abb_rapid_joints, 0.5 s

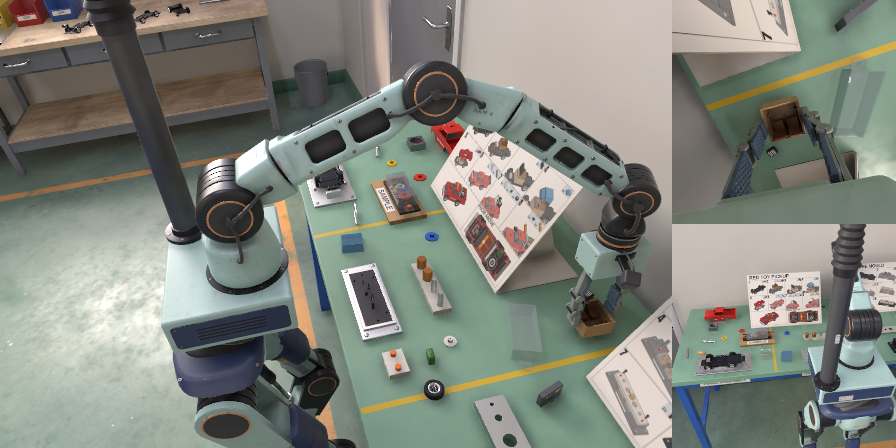R joints 1 62 -24 64 24 57 66, 650 -153 59, 0 -1 -100, -100 4 0, 57. Torso joints 384. Base. Camera 111 -692 835, 10 77 -63, 98 -20 -9
MoveAbsJ [1.4,62.3,-23.5,64.5,23.9,57.5,66.3], vmax, fine, tool0;
g_MoveTo 56.5;
Set_torso [384.3];
Set_base [0.0,0.0,0.0];

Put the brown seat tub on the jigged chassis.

MoveAbsJ [-5.8,42.9,-23.6,91.8,20.3,49.3,58.9], vmax, fine, tool0;
g_MoveTo 47.5;
Set_base [-0.1,0.2,0.0];
